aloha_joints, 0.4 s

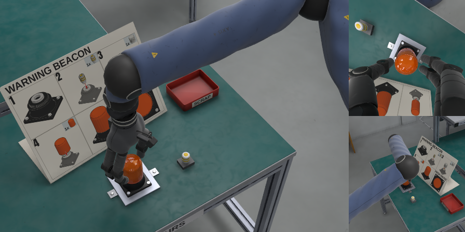R joints 119 15 -111 102 -71 24 66, 724 43 96, 1 0 -100, -34 94 0, 66, tips 0 -44 177, 15 44 179, -15 43 178. Torso joints 445. Camera 89 351 1080, 54 -38 -75, -58 -81 -1
[2.082, 0.262, -1.945, 1.784, -1.242, 0.421, 1.156, 0.43, 0.000, -0.044, 0.177, 0.015, 0.044, 0.179, -0.015, 0.043, 0.178, 0.445]

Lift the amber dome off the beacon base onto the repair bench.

[2.031, 0.276, -1.877, 1.774, -1.316, 0.390, 1.927, 0.43, 0.000, -0.044, 0.177, 0.015, 0.044, 0.179, -0.015, 0.044, 0.178, 0.447]
